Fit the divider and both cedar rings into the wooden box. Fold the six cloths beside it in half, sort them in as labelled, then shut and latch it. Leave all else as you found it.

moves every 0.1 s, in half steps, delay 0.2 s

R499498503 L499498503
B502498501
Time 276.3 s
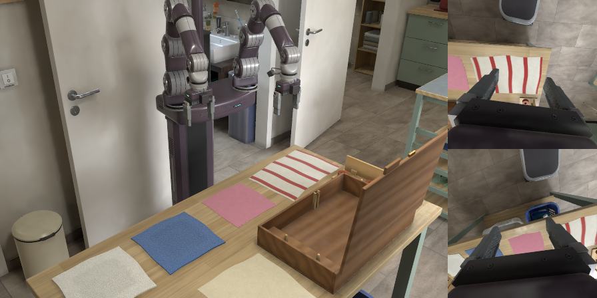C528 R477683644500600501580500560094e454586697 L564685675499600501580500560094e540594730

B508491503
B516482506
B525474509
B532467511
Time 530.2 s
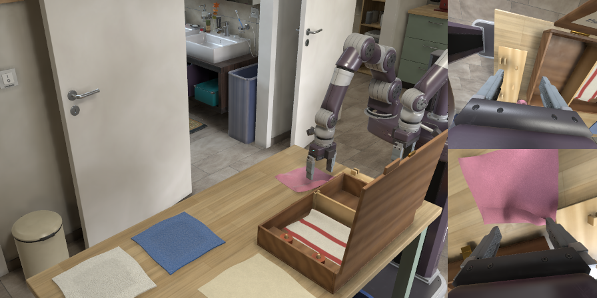C528 R592724616500600500583500556094e620606640 L654695587500600500428500431075e703590601

R496472509
R496474509
R499484507
R502494504
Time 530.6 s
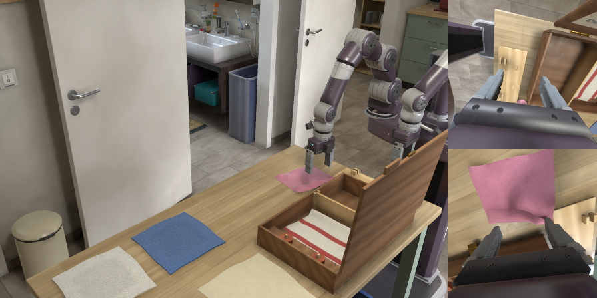C528 R591719618500600500583500556089e622603643 L654695587500600500428500431075e703590601

hold
R502498499
R499500503
R480504514500502500500
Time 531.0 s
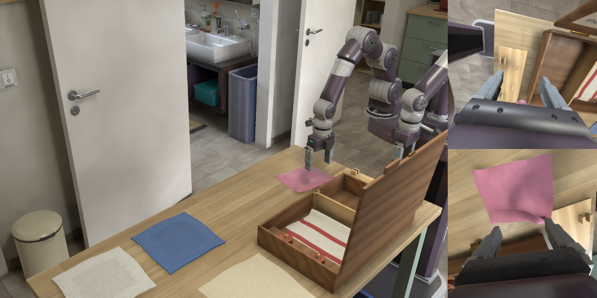C528 R590718619500600500583500556089e622602644 L654695587500600500428500431075e703590601

R462512526500504500504
R454520532500504500500
R455524532501504502500
R463528528
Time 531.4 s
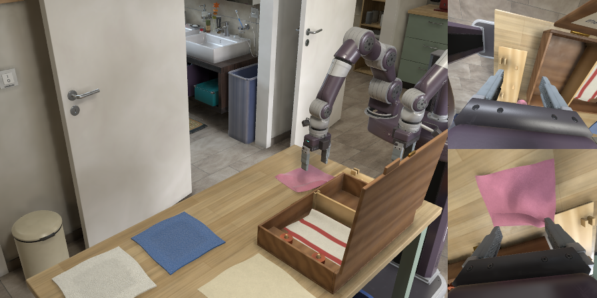C528 R585719622501600500584500554094e617605645 L655695587500600500428500431075e703590601

R470534524
R474538520
R480540517
R486538512
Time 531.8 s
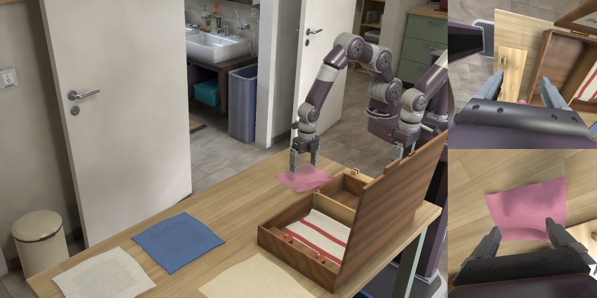C528 R577726628501600500585499553093e610611647 L654695587500600500428500431075e703590601

R493532508
R497518504
hold
hold
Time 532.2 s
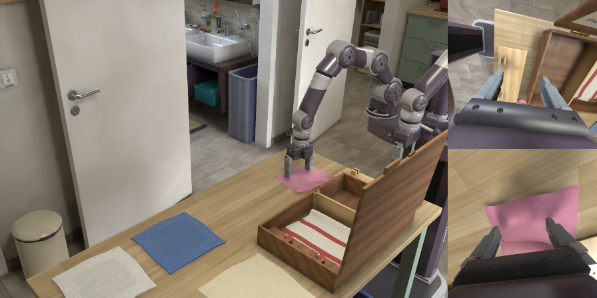C528 R574734630501600500585499553093e606617646 L654695587500600500428500431075e703590601

hold
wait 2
R503500501
R503504501
R503506501
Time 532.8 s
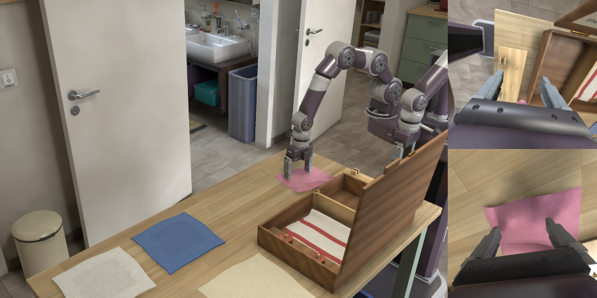C528 R574735630500600500585500553093e606617646 L654695587500600500428500431075e703590601

R502506499
R502506499
R503506501
R503506501
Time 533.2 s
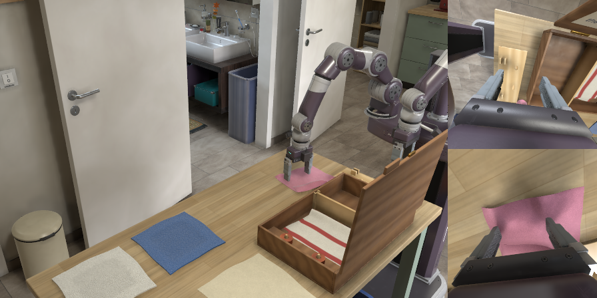C528 R574736630500600500585500553093e605618646 L654695587500600500428500431075e703590601

R503506501
R503506501
R503506501
R503498501
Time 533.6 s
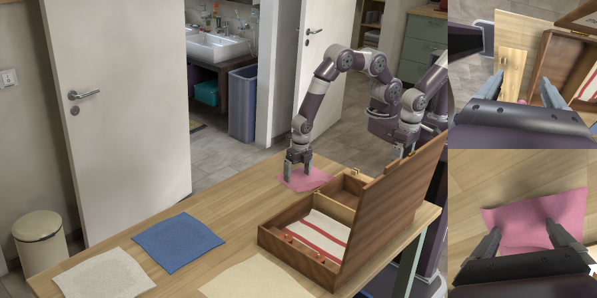C528 R574738630500600500585500553093e605619646 L654695587500600500428500431075e703590601

hold
hold
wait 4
R502496499498500501500
R504494498
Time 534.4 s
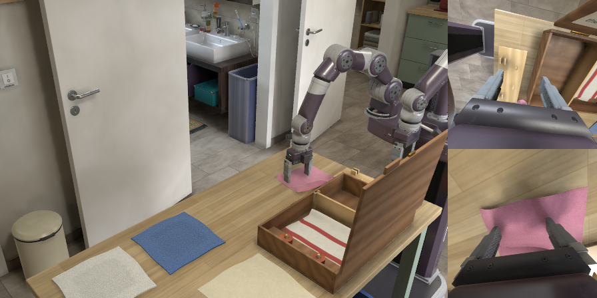C528 R574738630500600500585500553093e605619646 L654695587500600500428500431075e703590601

R509494491
R514496484
R516498478
R517498476
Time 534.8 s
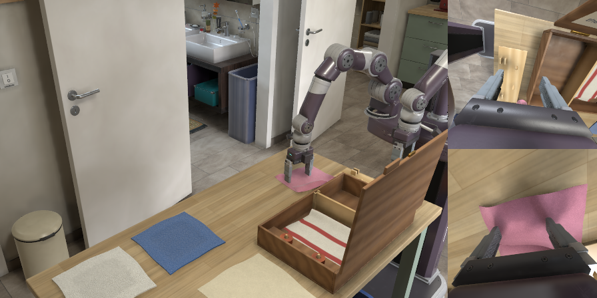C528 R575737628500600499585500553093e606619645 L654695587500600500428500431075e703590601

R515498477
R516498478
R516498478
R518498478
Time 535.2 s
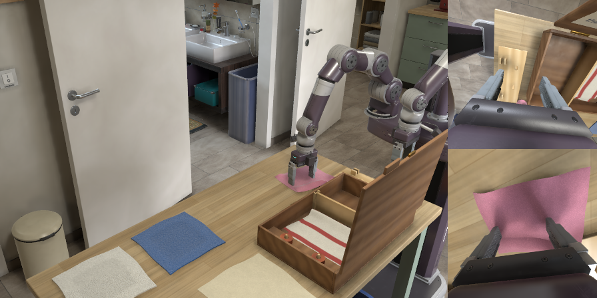C528 R579738623500600500585500553093e608619642 L654695587500600500428500431075e703590601

R517498476
R517498476
R516498478
R516498478
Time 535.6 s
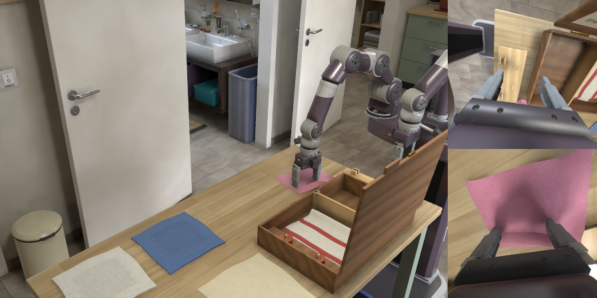C528 R581737618500600500585500553093e610619638 L654695587500600500428500431075e703590601

R516498478
R516498478
R516498478
R516498478
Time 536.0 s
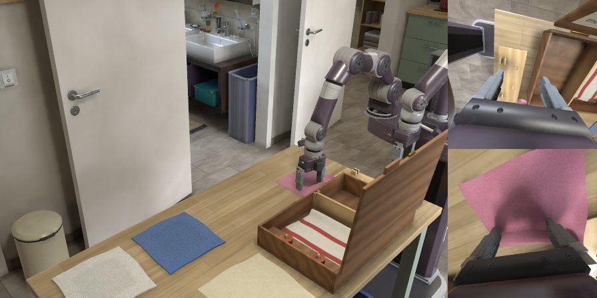C528 R584737614500600500585500553093e612619635 L654695587500600500428500431075e703590601

R518498478
R518498478
R516498478
R516498478
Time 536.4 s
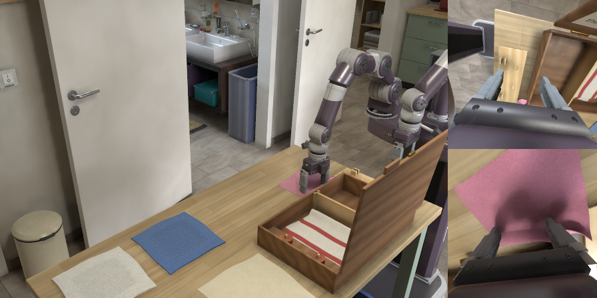C528 R587737609500600500585500553093e614619632 L654695587500600500428500431075e703590601

R516496478
R514496479
R511490486
R505484493
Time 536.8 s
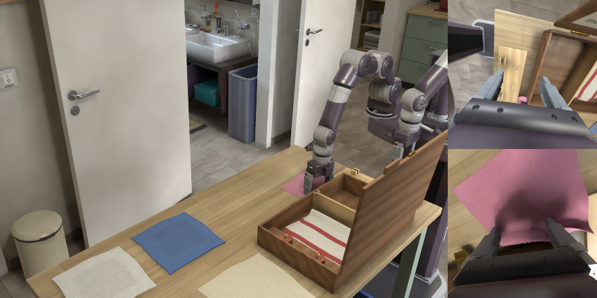C528 R590737604500600500585500553093e616619630 L655695587500600500428500431075e703590601

R504480498
R502480499
R502478499
R502478499
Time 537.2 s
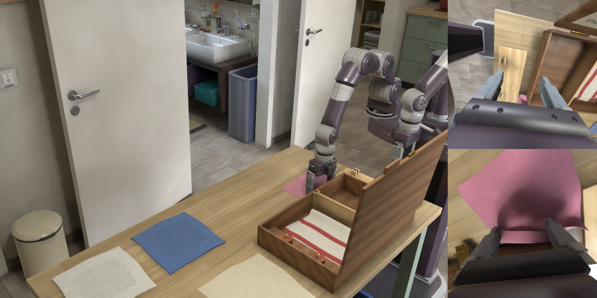C528 R591734603500600500585501553093e618617630 L655695587500600500428500431075e703590601

R501478506
R497478513
R497478515
R495478516
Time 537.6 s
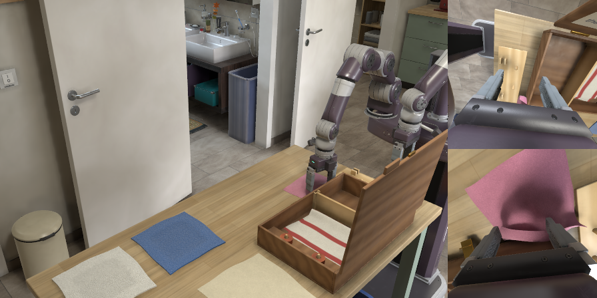C528 R590729604500600500585501553093e619614632 L655695587500600500428500431075e703590601

R494476514
R496476513500500500497
R497478515
R495476516
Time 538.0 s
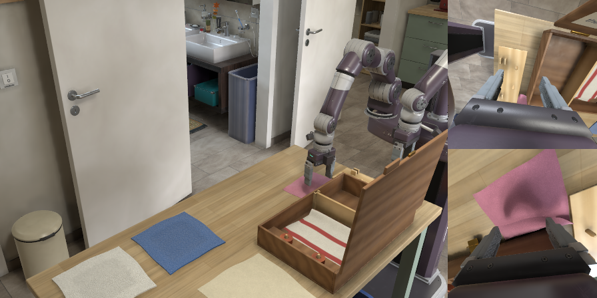C528 R589725607500600499585501553091e619610635 L654695587500600500428500431075e703590601

R495476516
R496478513
R496478513
R496478513
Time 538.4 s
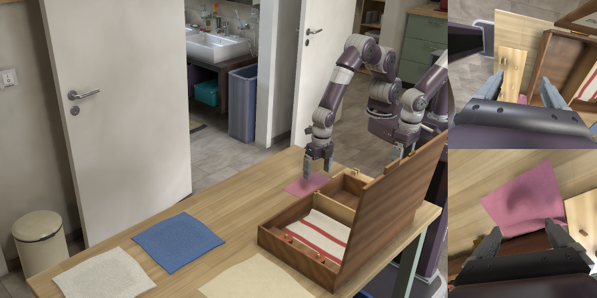C528 R588720610500600499585501553090e620607638 L654695587500600500428500431075e703590601

R498484510
hold
hold
hold
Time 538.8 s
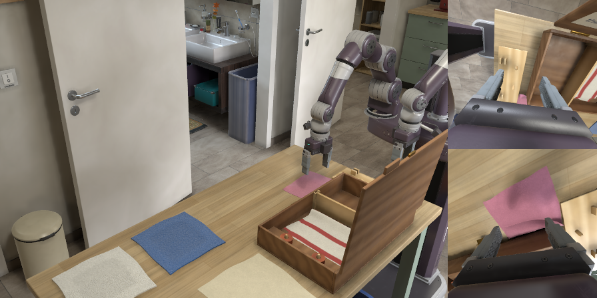C528 R587718612500600499585501553090e621605640 L655695587500600500428500431075e703590601

R521512519500496500468
R540524538500492500460
R547528544500492500460
R542530539500492500461
R536536531
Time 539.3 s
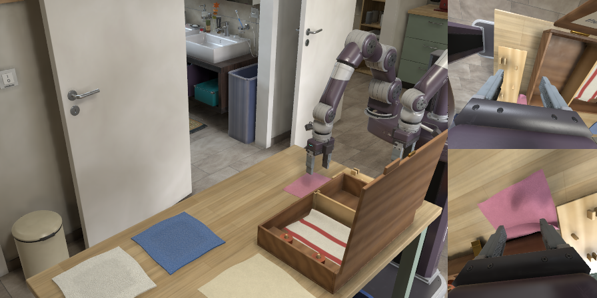C528 R592721617500600499583500556046e622605642 L654695587500600500428500431075e703590601

R530538523500498500490
R522536516
R517534512
R514530506
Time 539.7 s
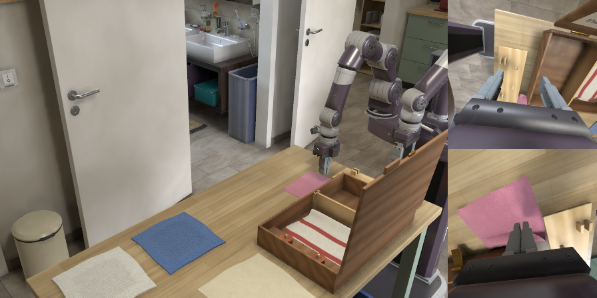C528 R599729622500600499581500558005e621608641 L654695587500600500428500431075e703590601

R511522499
R508518494
R507514492
R507508487
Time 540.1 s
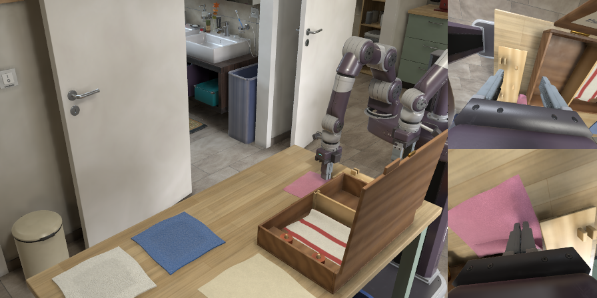C528 R601735623500600499581500558005e619612638 L654695587500600500428500431075e703590601

R509502482
R508498480
R508496480
R508498480
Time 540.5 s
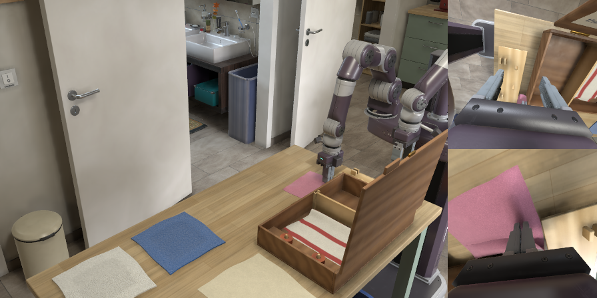C528 R602737620500600499581500558005e620613636 L654695587500600500428500431075e703590601

R508498480
R500498478
R492498475
R487498475
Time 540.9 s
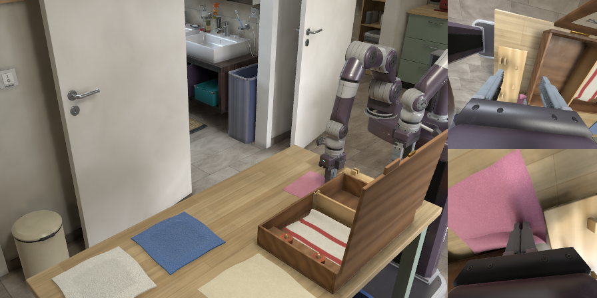C528 R603737616500600500581500558005e621614633 L655695587500600500428500431075e703590601

R487498475500500500497
R486498476
R483498480500500500507
R481496480
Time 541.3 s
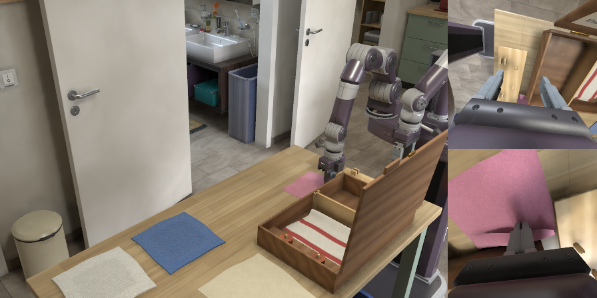C528 R600737610500600500581500558000e620615631 L654695587500600500428500431075e703590601

R481498480
R481498480
R482498482
R481496480
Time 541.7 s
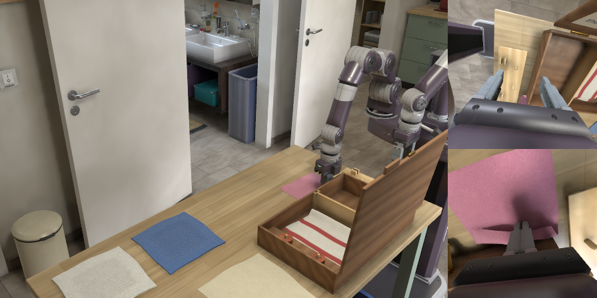C528 R596737606500600500581500558004e619617630 L655695587500600500428500431075e703590601

R481498480
R481498480
R481498480
R481498480
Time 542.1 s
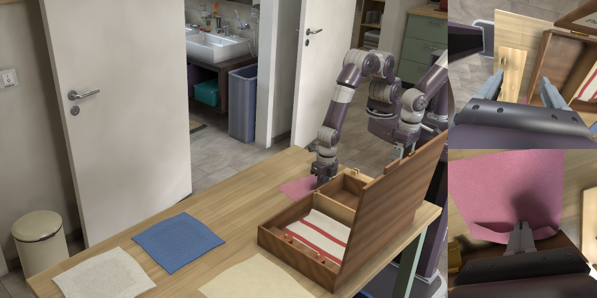C528 R592736601500600500581500558004e617620628 L655695587500600500428500431075e703590601

R482498482
R481498480
R482498482
R489498488
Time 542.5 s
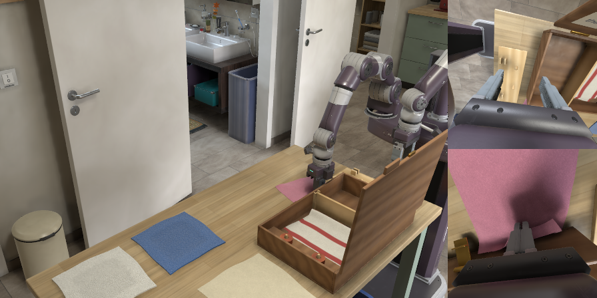C528 R588736597500600500581500558004e616622627 L655695587500600500428500431075e703590601

hold
hold
hold
hold
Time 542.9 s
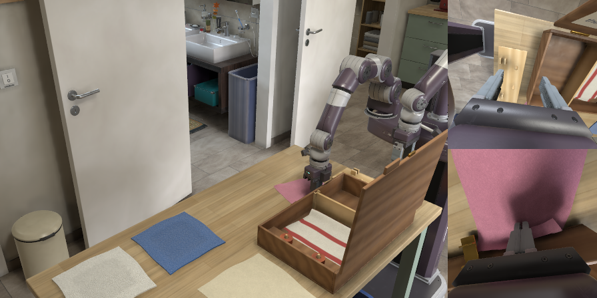C528 R585737595500600500581500558004e615623626 L654695587500600500428500431075e703590601

R492498493
R483498484
R481498480
R481498480
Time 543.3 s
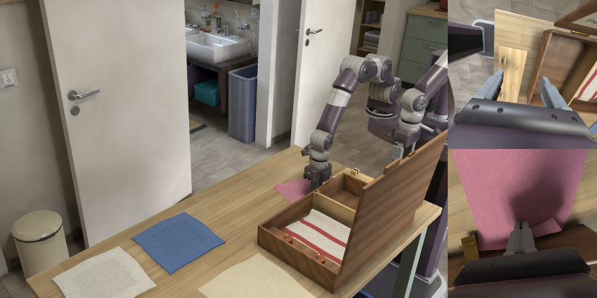C528 R584736594500600500581500558004e614625626 L655695587500600500428500431075e703590601

R482498482
R482494482498500501504
R488490490
R494482496500500500503
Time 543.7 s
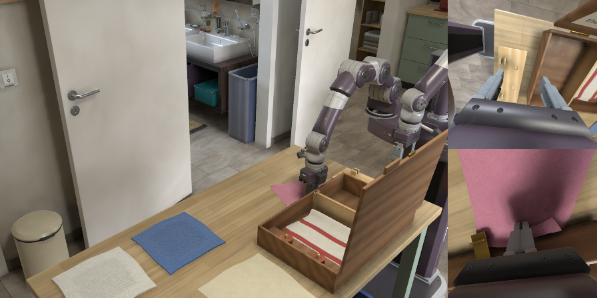C528 R579736589500600500581500558006e613628624 L654695587500600500428500431075e703590601

R497478499
R498478501
R496478502
R497478504500500500507
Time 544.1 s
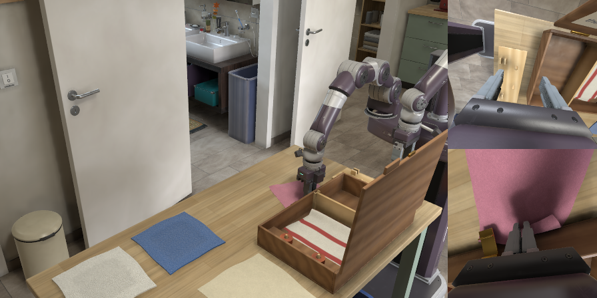C528 R578733589500600500581500558008e613626625 L655695587500600500428500431075e703590601

R501480511498498501500
R505482518500496500507
R505482522500494500500
R505484522500494500506
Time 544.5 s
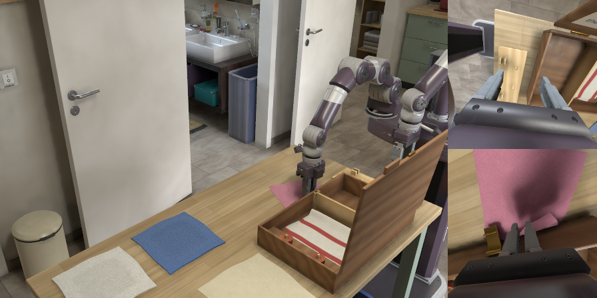C528 R578729590500600499581501559022e614623627 L654695587500600500428500431075e703590601

R506484524500494500500
R505484522501494502506
R505484522501494502500
R505484522500494500506
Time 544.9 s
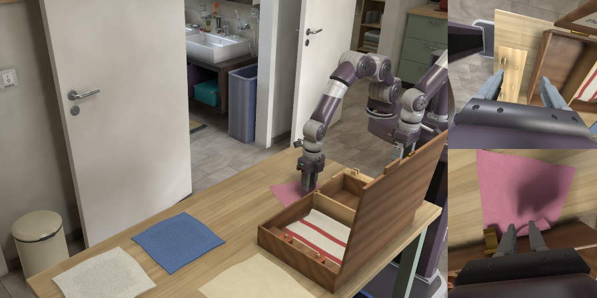C528 R578726595500600499578501563034e615618630 L654695587500600500428500431075e703590601

R506482524
R506482524502496499506
R505482522502494499500
R505484522500494500506
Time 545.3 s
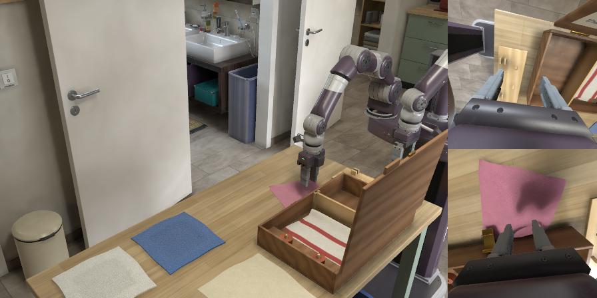C528 R579723599500600499576501565046e616614633 L654695587500600500428500431075e703590601

R505484522500494500500
R506486524500494500507
R506488524
R505492527500498500507
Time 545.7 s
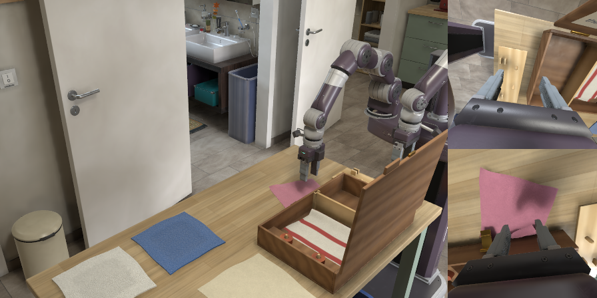C528 R580720604500600499573501569059e616611636 L654695587500600500428500431075e703590601

R505496527
R505496527502498499507
R505496527503496501500
R506496529501496502507
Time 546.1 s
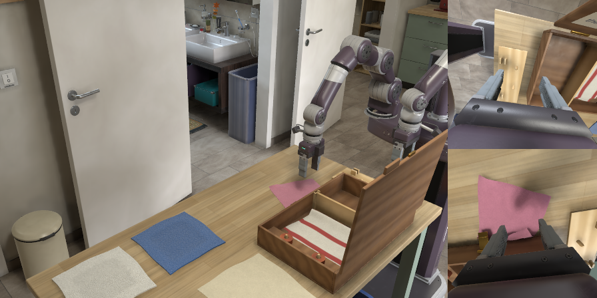C528 R580719609500600499572501570073e617609640 L654695587500600500428500431075e703590601

R506496529
R505494527
R504496516500498500500
hold
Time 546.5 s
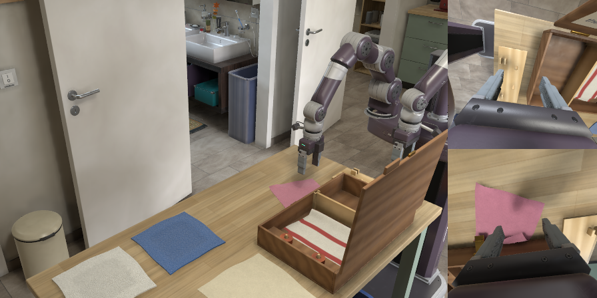C528 R581718615500600499570501571080e617606643 L655695587500600500428500431075e703590601

hold
hold
B500496500
B500483499
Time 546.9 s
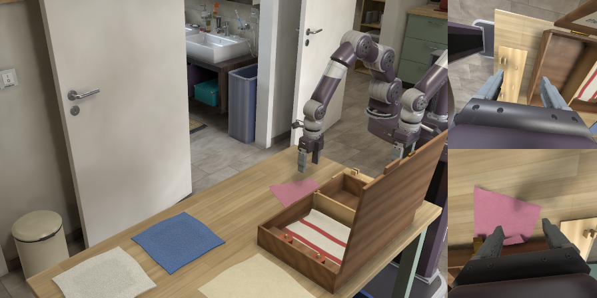C528 R581718616500600499570501572080e618606643 L654695587500600500428500431075e703590601

R499498503 B500467498
B500456497
B500456497
B500464497
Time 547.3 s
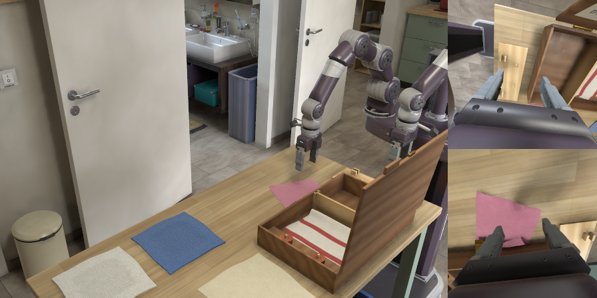C528 R575717622499600500570501572080e609606652 L649695592499600500428500431075e695590609

B500480498
hold
hold
hold
